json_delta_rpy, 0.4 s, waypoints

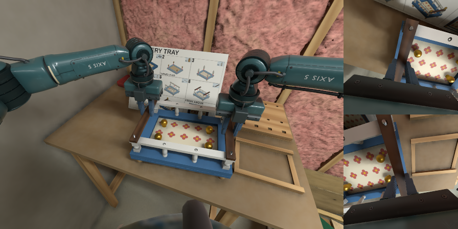R 453 -126 133, 0 0 -100, -10 -100 0, 23. L 510 150 133, 0 0 -100, -8 -100 0, 23. Base. Head 7 41. Camera 113 11 482, 75 10 -66, 13 -99 0

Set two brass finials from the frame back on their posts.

{"right": {"position": {"x": 0.4, "y": 0.6, "z": 6.0}, "grip": 0.35}, "left": {"position": {"x": 0.0, "y": -0.5, "z": 5.9}, "grip": 0.35}, "head": {"pan": 0.1, "tilt": 0.0}}
